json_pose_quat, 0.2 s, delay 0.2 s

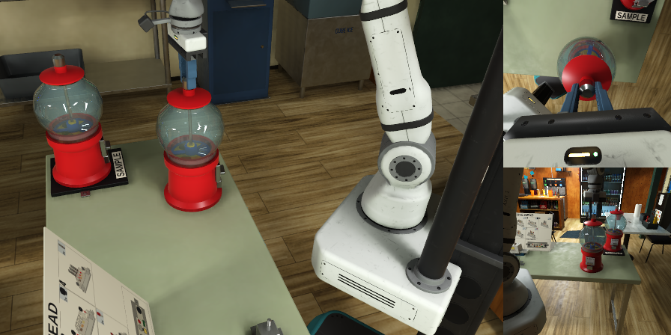R 549 144 1177, 1 0 -100, 89 -45 1, 27. Base. Camera -128 906 1685, 44 -67 -60, -82 -57 4
{"arm": {"position": [0.549, 0.144, 1.177], "rotation": [0.001, 0.852, 0.523, 0.002], "gripper": 0.027}, "base": [0.000, 0.000, 0.000]}

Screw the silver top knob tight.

{"arm": {"position": [0.549, 0.144, 1.176], "rotation": [0.000, 0.995, 0.096, 0.004], "gripper": 0.000}}
